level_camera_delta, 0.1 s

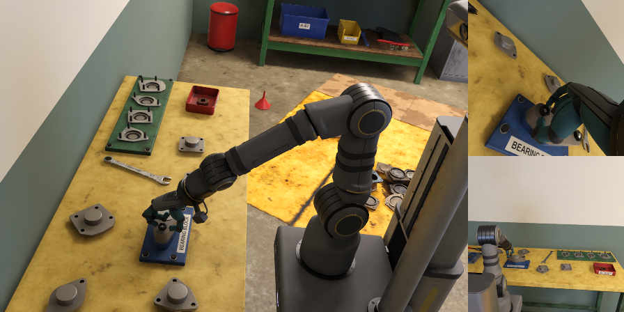R -78 768 767, -1 100 0, -97 -1 24, 15, tips 14 20 90, 14 59 91, 5 36 62. Base. Camera 836, 6 58 81, 99 -11 0

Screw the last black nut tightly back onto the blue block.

R498499500500465502501t500499500i500500500m500500500 B500500500
